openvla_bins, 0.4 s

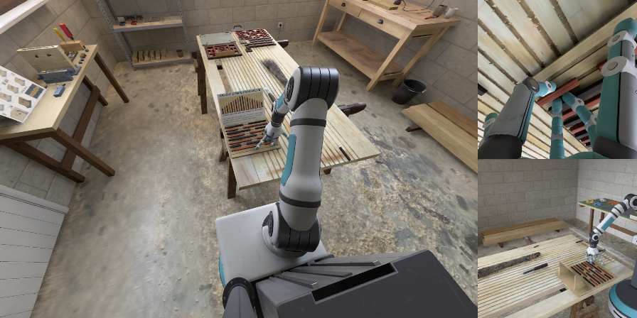R 201 -108 989, -1 56 83, -26 -80 54, 18, tips 0 -18 146, 111 -36 131, 10 14 145, -10 13 146, -113 -37 129. Base. Head -15 56. Camera 1538, 0 -56 -83

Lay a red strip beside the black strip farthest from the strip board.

128 128 128 128 128 128 28 128 130 128 128 128 128 127 126 128 128 128 128 128 128 128 128 128 128 128 128
